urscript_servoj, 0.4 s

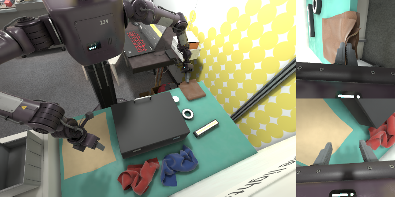R joints 103 61 -119 113 -56 2 12, 460 -216 173, 14 24 -96, 77 58 25, 61. L joints 28 70 -137 46 81 20 26, 296 554 20, 72 -44 -54, -54 14 -83, 3. Torso joints 790. Base. Camera 741 -161 848, -46 36 -82, 55 83 6
servoj([1.7984, 1.0626, -2.0758, 1.9684, -0.9720, 0.0314, 0.2162]) # right
rq_move(114) # right
servoj([0.4818, 1.2273, -2.3829, 0.8070, 1.4124, 0.3484, 0.4590]) # left
rq_move(249) # left
set_torso([0.790])
set_base([0.000, 0.000, 0.0000])

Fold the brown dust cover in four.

servoj([1.7980, 1.0614, -2.0758, 1.9673, -0.9718, 0.0315, 0.2164]) # right
servoj([0.4887, 1.2286, -2.3828, 0.8096, 1.4056, 0.3515, 0.4564]) # left
rq_move(255) # left
set_base([0.000, 0.000, -0.0001])
